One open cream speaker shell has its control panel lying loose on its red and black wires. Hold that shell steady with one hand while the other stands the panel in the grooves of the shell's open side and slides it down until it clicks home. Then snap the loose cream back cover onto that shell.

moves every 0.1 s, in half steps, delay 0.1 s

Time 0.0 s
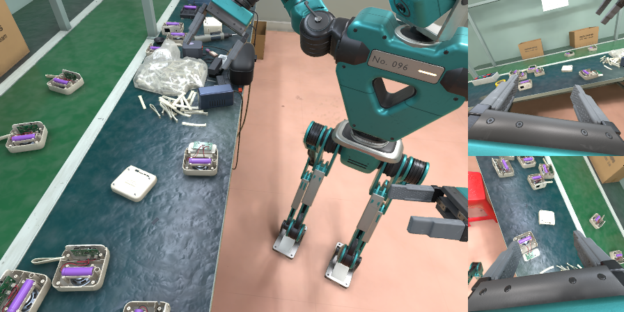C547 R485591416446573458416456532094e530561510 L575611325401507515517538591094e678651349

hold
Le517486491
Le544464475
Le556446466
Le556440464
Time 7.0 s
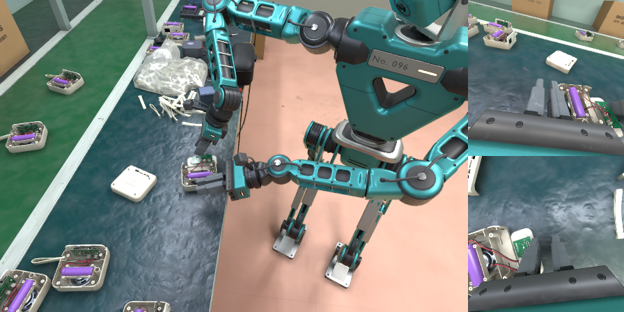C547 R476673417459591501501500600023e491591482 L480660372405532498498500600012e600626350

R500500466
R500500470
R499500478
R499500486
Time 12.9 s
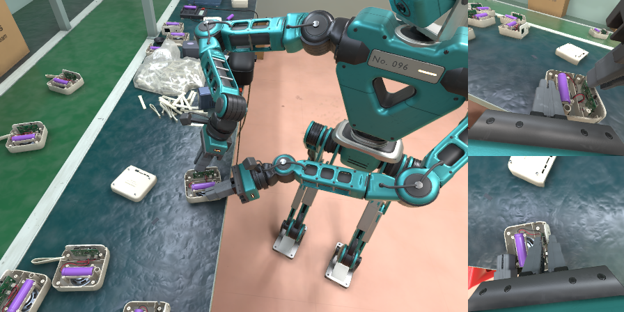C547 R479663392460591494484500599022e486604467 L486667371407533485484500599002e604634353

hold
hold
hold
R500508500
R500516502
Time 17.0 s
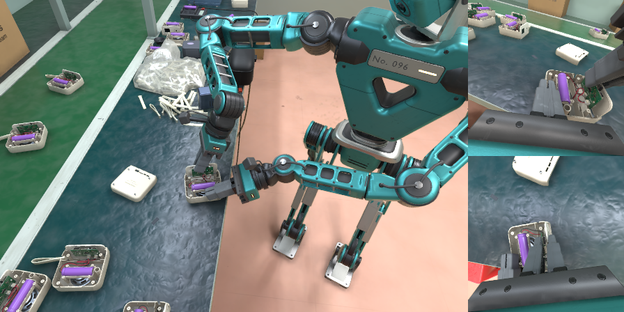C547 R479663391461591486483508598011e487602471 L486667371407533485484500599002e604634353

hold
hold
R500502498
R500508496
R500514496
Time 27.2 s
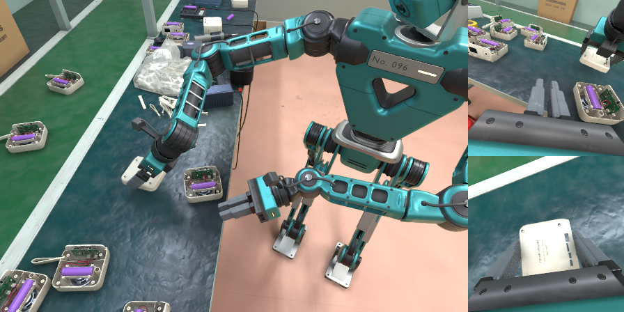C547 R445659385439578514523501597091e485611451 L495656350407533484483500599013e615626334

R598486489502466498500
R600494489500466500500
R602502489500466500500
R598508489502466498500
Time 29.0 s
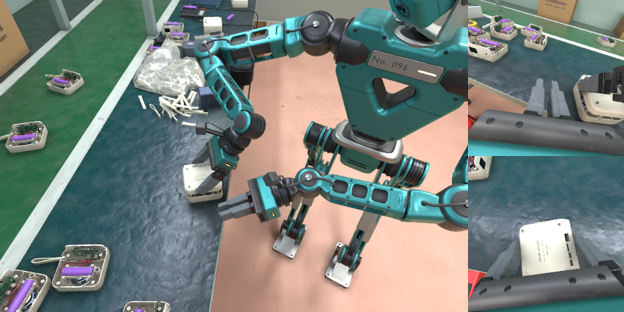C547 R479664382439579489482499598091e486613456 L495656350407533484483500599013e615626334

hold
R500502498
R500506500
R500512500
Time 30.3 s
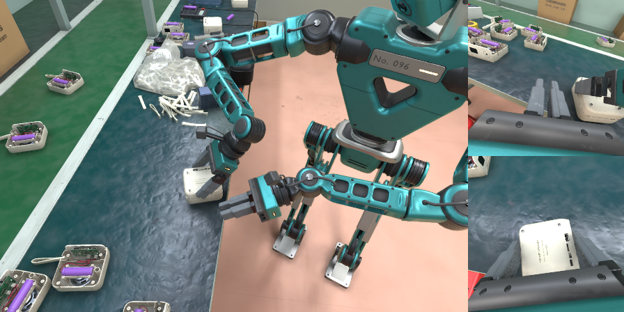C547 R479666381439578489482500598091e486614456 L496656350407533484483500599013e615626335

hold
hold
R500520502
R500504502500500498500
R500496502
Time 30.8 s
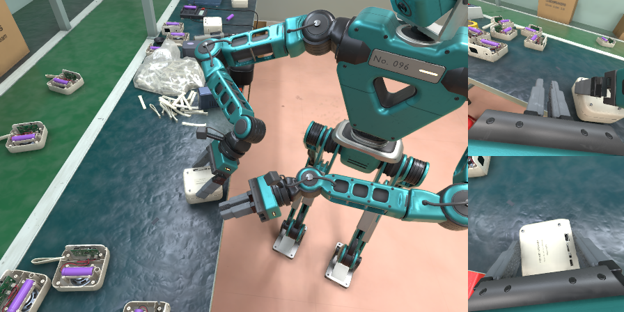C547 R479666381439578489482500598091e486614456 L495656350407533484483500599013e615626335

R500492500
hold
R500496500
hold
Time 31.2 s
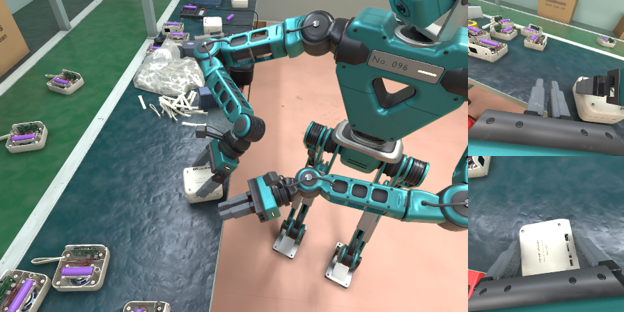C547 R479665381440579489482500598091e486613456 L495656350407533484483500599013e615626334

R500498500
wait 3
R500504500 L502500496
R500510500500500500510 L503498492
L507496487
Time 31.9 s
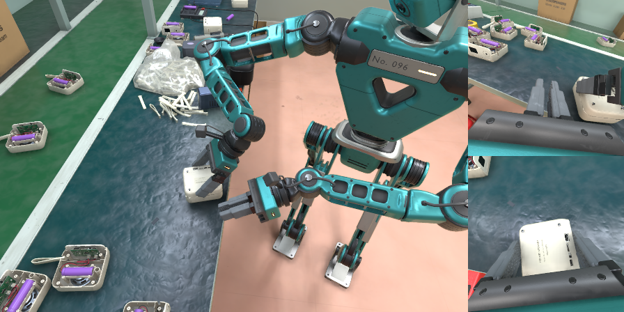C547 R479665381440579489482500598091e486614456 L496656350407533484483500599013e616626334

R502500500 L507496485500500500540
R502484500 L507496485500500500540
R502466500 L507496487500500500540
R502452504 L507496485500500500540
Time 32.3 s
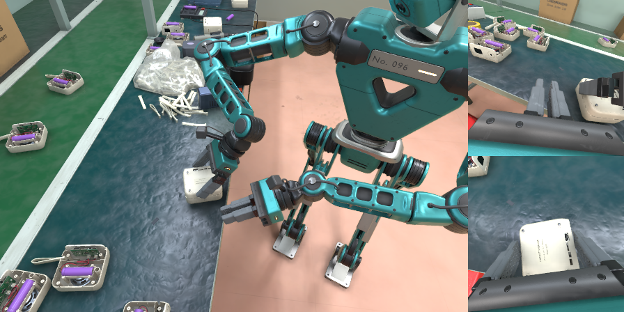C547 R479663381440579489482500598094e486613456 L497655347407533484483500599020e617625332

R506444506 L507496484500500500540
R511442509 L507496485500500502540
R515446513 L507496487500500500540
R517458513 L505498490500500500540
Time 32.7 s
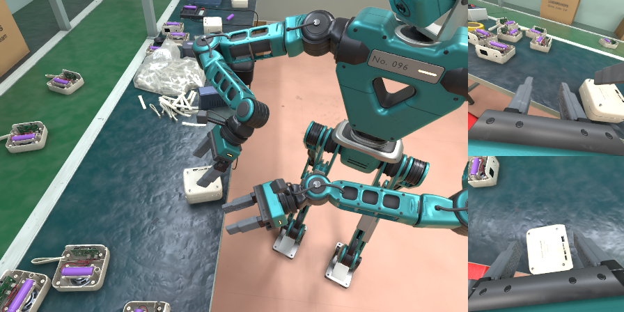C547 R481651383440579488482500598094e485609457 L499654344407533484483500599056e619624330

R513470509 L503498492500500500534
R506486506
L500498498
hold
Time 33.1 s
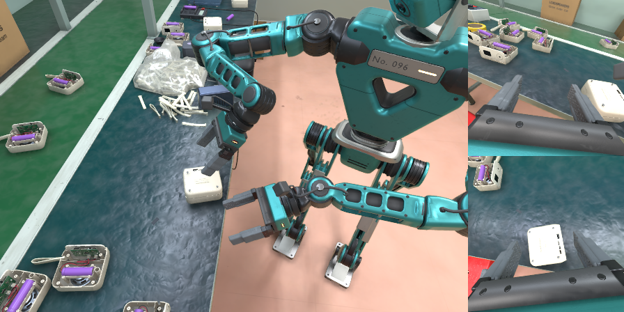C547 R483646385440579489482500598094e485608457 L499654342407533484483500599092e620623329

L500500500
hold
hold
hold
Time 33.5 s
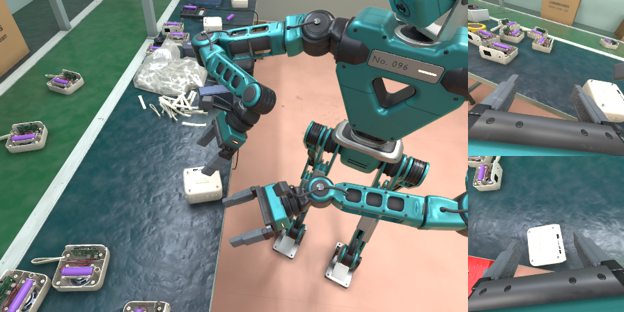C547 R483646385440579489482500598094e485608457 L499654342407533484483500599094e620623329

hold
hold
hold
hold
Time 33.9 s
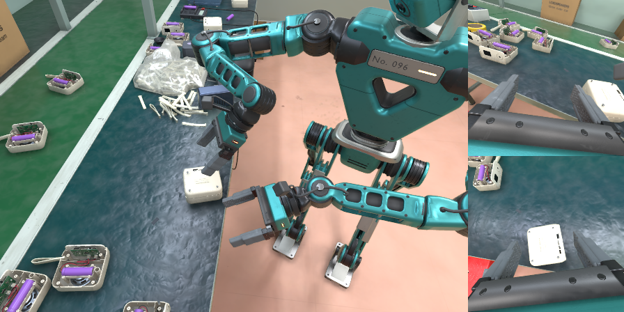C547 R483646385440579489482500598094e485608457 L499654342407533484483500599094e620623329

done
